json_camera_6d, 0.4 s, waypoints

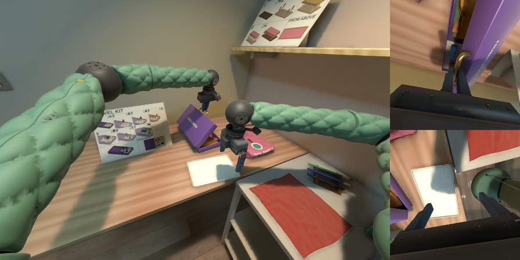R 146 119 546, 0 84 54, 34 51 -79, 110. L 62 -135 850, -11 69 72, -90 23 -36, 9. Base. Camera 548, 0 -84 -54
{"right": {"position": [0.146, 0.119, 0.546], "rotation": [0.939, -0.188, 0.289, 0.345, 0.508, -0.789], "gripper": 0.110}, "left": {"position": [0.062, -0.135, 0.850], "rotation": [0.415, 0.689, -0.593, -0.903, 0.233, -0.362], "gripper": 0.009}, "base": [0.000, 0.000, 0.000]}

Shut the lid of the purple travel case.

{"right": {"position": [0.146, 0.119, 0.547], "rotation": [0.939, -0.187, 0.290, 0.345, 0.508, -0.789], "gripper": 0.110}, "left": {"position": [0.113, -0.093, 0.905], "rotation": [0.413, 0.690, -0.595, -0.905, 0.236, -0.355], "gripper": 0.000}, "base": [0.000, 0.000, 0.000]}
